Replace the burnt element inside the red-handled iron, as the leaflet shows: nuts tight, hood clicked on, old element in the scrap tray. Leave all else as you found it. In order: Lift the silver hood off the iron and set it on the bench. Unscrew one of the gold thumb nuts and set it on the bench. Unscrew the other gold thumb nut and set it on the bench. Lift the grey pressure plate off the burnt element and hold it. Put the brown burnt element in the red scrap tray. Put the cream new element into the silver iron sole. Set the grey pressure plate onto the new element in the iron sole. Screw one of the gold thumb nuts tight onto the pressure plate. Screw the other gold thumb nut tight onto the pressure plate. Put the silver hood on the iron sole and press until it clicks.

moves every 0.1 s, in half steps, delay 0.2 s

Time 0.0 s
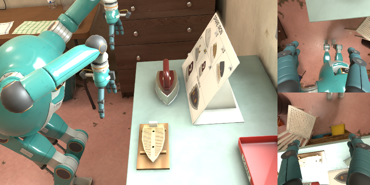C536 R455679484500600500516500599126t500425646i512574647m488574647e402630432 L459664580500600501483501401126t500575645i512426647m488426647e442624651

hold
B504499502
B515497507
B530494514
B544491520
B552490524
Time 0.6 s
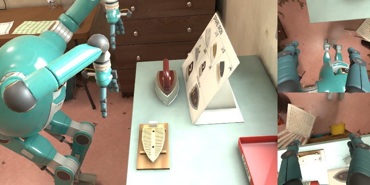C536 R462678484501600500514500599126t500425646i512574647m488574647e410630430 L464664580500600501485501401126t500575645i512426647m488426647e446624651

B556490526
B554490525
B549491522
B538492518
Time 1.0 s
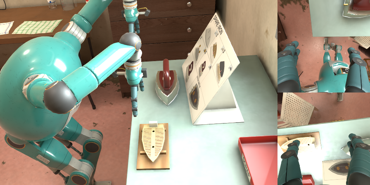C536 R487679484500600500508500600126t500425646i512574647m488574647e434630428 L483665580500600501492501400126t500575645i512426647m488426647e458624650

B524495512
hold
hold
hold
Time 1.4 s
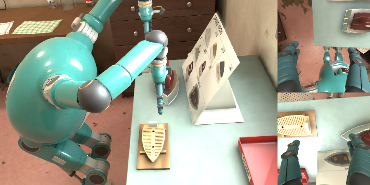C536 R505679485499600500503500600126t500425646i512574647m488574647e458630426 L496665581499600501496501400126t500575645i512426647m488426647e469624649

hold
hold
hold
hold
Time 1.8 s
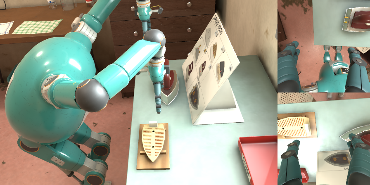C536 R504679485500600500503500600126t500425646i512574647m488574647e458630427 L495664581500600501496501400126t500575645i512426647m488426647e469624649

hold
hold
R504492525500478500500t500504500i500496500m500496500 L517500481499474515500t500496500i500504500m500504500
R510484552500454500500t500512500i500488500m500488500 L534500463498446529500t500495502i500504502m500504502
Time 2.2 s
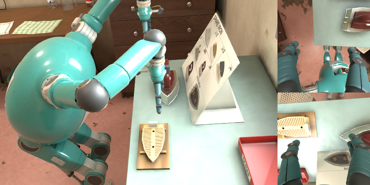C536 R504679485500600500503500600126t500425646i512574647m488574647e458630427 L495664581500600501496501400126t500575645i512426647m488426647e469624649

R515478573500438500500 L546502452495430539500t500482505i500514504m500514504
R516474584500428500500t500510499i500490499m500490499 L549504449490422541500t500497501i500503501m500503501e538504452
R515472590500422500500t500507499i500490499m500490499 L546508452484420541500t500484503i500513503m500513503e526512475
R515472592500420500500t500506500i500489500m500489500 L540518459477420536500t500507496i500495497m500495497
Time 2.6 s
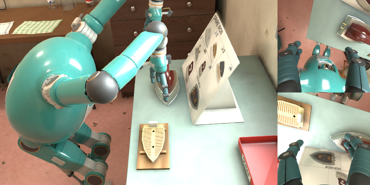C536 R506675497500600500467500595109t500436646i512562647m488562647e464628433 L502665573478597494536502407114t500565649i512434649m488434649e476624641

R517472593500422500500t500506500i500488500m500488500 L535546467472422531500t500494501i500504501m500504501
R515472590500422500500t500506500i500487500m500487500 L528574474469426527500t500510497i500493497m500493497
R515472590501422498500t500507500i500488500m500488500 L520596479465426522500t500506498
R514474587501424498500t500508500i500488500m500488500e528492584 L514606484462424517500e458556585
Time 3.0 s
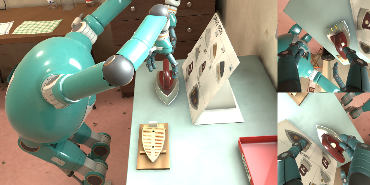C536 R510668520499600500415500553085t500445645i512547647m488547647e478625454 L510674562467583456585506448110t500563648i512436649m488436649e479632644

R512478574500434500500t500509500i500488500m500488500e519492574 L510594491465434509500e454546573
R509480558500448500500t500509500i500488500m500488500 L505572493471448505500e463538553
R506488532501470498500t500509500i500495500m500495500 L502542494483470500500
Rt500509500i500495500m500495500
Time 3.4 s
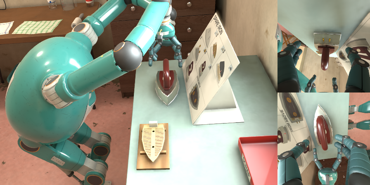C536 R513663536500600500400500507061t500455645i512533647m488533647e482624470 L513693559489566425599508493121t500569646i512431647m488431647e471643659

Rt500512500
R500502500t500504500i500499500m500499500
Rt500509498i500491498m500491498
R500500500t500503500i500499500m500499500
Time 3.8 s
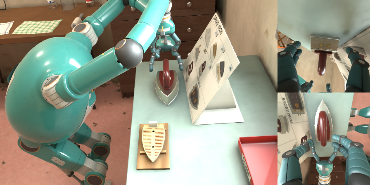C536 R513662537501600500400501502046t500466646i512529647m488529647e483624471 L514695558493564423600508498122t500570646i512431647m488431647e470644660

Rt500510498i500493499m500493499
Rt500521494i500486496m500486496
R500502500t500501501i500502501m500502501 L499502497t500499500
R501518496t500495502 L500506483t500493501i500504501m500504501
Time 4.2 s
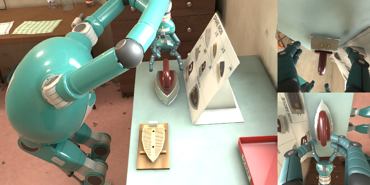C536 R513663538500600500400500502034t500473644i512524646m488524646e483624471 L514695558493564423600508497122t500570646i512431647m488431647e470644660

R503534492501502503500 L499512466500502500500t500499500i500502500m500502500
R503540491501504503500 L500516458t500492502i500506502m500506502
R503540492i500501500m500501500 L500518456500502500500t500502500i500499500m500499500
R501536498 L498520457t500502499i500499499m500499499
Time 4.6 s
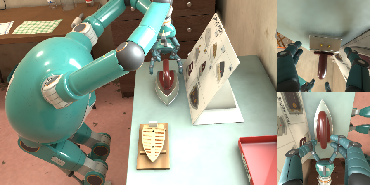C536 R513667537499600500400499503037t500473645i512526647m488526647e483626470 L513697553492564424600508496116t500566646i512434647m488434647e472644658

R500532500 L499518461500502500500
R500530500 L498518474
R500526500 L501520485
R500516500 L500520494
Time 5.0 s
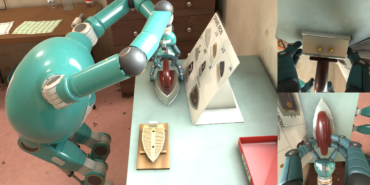C536 R513676536499600500400499504037t500472645i512527647m488527647e485630467 L513701544491564424600508495117t500568646i512434647m488434647e479645651

R500506500 L501518496500500500500
L499518497
Lt500501500
hold
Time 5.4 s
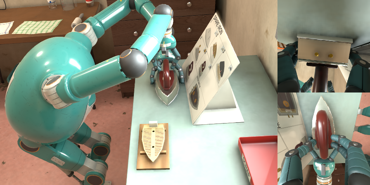C536 R513678536499600500400499504037t500472645i512527647m488527647e485631467 L513703543492563423600507495118t500567645i512432646m488433647e480646650

L496518499i500502501
Rt500504500i500495500m500495500 Lt500496500i500507501m500504500
Lm500505500
Rt500504500i500495500m500495500 Lt500495500i500507501m500505500
Rt500504500i500495500m500495500 Li500509501m500505500
Rt500504500i500495500m500495500 Lt500494501m500505500
Rt500504500i500495500m500495500 Li500510502m500505500
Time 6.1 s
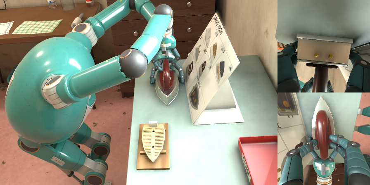C536 R513678536499600500400499504029t500476645i512522647m488522647e485631467 L513703543492563423600507495115t500568644i512432645m488439647e480646650

Rt500499500i500495500m500495500 Lt500498501i500511502m500505500
Rt500505499i500496499m500496499 Lm500505500
Rt500517494i500487495m500487495 Lm500501500
Rt500528487i500480491m500480491 Li500511502m500499500
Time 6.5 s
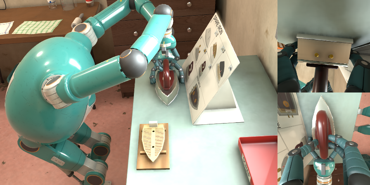C536 R513678536499600500400499504023t500478646i512518647m488518647e485631467 L513703543492563423600507495113t500568644i512432644m488444646e480646650

Rt500531484i500477489m500477489
Ri500476489m500476489
Li500511502
hold
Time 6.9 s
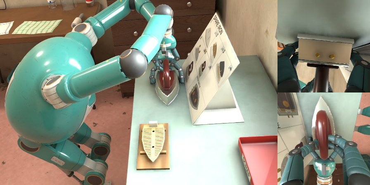C536 R513678536499600500400499504019t500481645i512516646m488517646e486631467 L513703543492563423600507495113t500569644i512433644m488444646e480646650

hold
Lt500490502i500512503m500505500
Lt500476503i500522504m500516501
Lt500462502i500533504m500526500
Lt500460500i500536503m500528499
Li500534501m500528498
Lt500466498
Lt500466498m500529498
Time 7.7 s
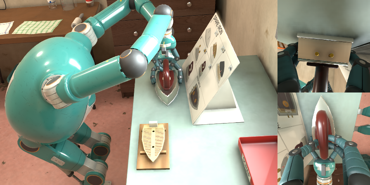C536 R513678536499600500400499504019t500481645i512516646m488517646e486631467 L513702543491563423600508495098t500558646i512440646m488446647e480646650

Li500530500
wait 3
R504498499
hold
hold
R504492501t500532483i500474488m500474488
R504484501t500533482i500473487m500473487
R502478501t500534481m500472487
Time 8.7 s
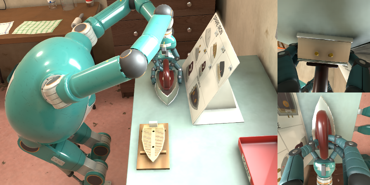C536 R513678536499600500400499504019t500481645i512517646m488517646e486631467 L513702543492563423600507495097t500558646i512441646m488446647e480646650

R501476498i500472487
hold
hold
R501480498
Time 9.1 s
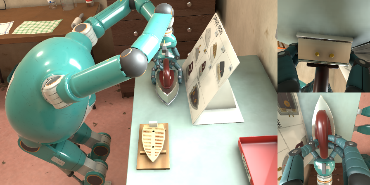C536 R513677536499600500400499504019t500481645i512517647m488517647e485630468 L513702543492563423600507495096t500557646i512442646m488446646e480646650

hold
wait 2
R503476497 L499528504t500463496i500532499m500533498
R503468497 L499532504t500462496m500534498
Lt500462496i500532499
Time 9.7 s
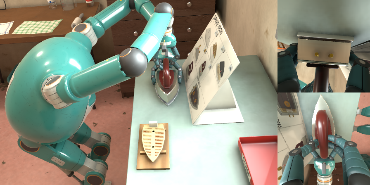C536 R513676536499600500400499504019t500481645i512517647m488517647e485630468 L513702542492563423600506495095t500556646i512443647m488445646e480646650

hold
R501474498 L498534506
L498534506506500506500
hold
hold
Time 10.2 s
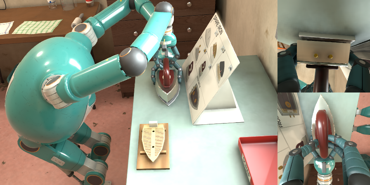C536 R513676536498600500400498504019t500480645i512516647m488517647e485630468 L513702542493562422600505495094t500555646i512445647m488445646e480646651

L498528506t500481501i500516501m500518501
L498520506t500500501i500500501m500500501
L498516506t500501500i500498500m500499500
R503484499 L498508506t500503500i500497500m500498500
R502492501 L500502513t500504500i500496500m500498500
